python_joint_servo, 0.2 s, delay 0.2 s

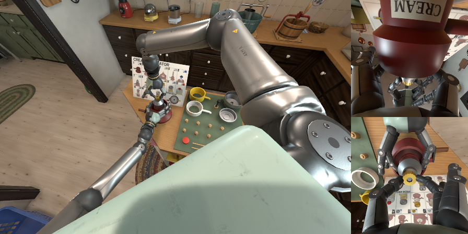R joints 99 24 -114 78 -72 12 96, 609 -176 193, 0 0 -100, 67 74 0, 24, tips 0 -22 144, 23 86 142, 0 20 146, -23 78 145. L joints 25 9 -70 72 22 5 -59, 602 -171 125, 73 -68 0, 68 73 -1, 62, tips 0 42 145, 23 -77 145, 0 -37 146, -23 -77 145. Torso joints 827. Base. Head -29 57. Camera 116 -35 739, 47 -26 -84, -48 -88 0
right.servo_j([1.733, 0.423, -1.989, 1.363, -1.257, 0.215, 1.677])
right.gripper.move(0.024)
right.move_thumb(0.000, -0.022, 0.144)
right.move_index(0.023, 0.086, 0.142)
right.move_middle(0.000, 0.020, 0.146)
right.move_ring(-0.023, 0.078, 0.145)
left.servo_j([0.434, 0.157, -1.220, 1.264, 0.386, 0.093, -1.026])
left.gripper.move(0.062)
left.move_thumb(0.000, 0.042, 0.145)
left.move_index(0.023, -0.077, 0.145)
left.move_middle(0.000, -0.037, 0.146)
left.move_ring(-0.023, -0.077, 0.145)
torso.move(0.827)
base.move(0.000, 0.000, 0.000)
head.move(-0.500, 1.001)

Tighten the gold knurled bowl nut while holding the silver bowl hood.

right.servo_j([1.712, 0.428, -1.954, 1.355, -1.279, 0.196, 2.518])
right.gripper.move(0.009)
right.move_thumb(0.000, 0.001, 0.135)
right.move_index(0.023, 0.087, 0.141)
right.move_middle(0.000, -0.014, 0.129)
left.servo_j([0.434, 0.156, -1.221, 1.256, 0.387, 0.096, -1.027])
left.gripper.move(0.047)
left.move_thumb(0.000, 0.016, 0.139)
left.move_index(0.023, -0.078, 0.145)
left.move_middle(0.000, 0.002, 0.133)
left.move_ring(-0.023, -0.078, 0.145)
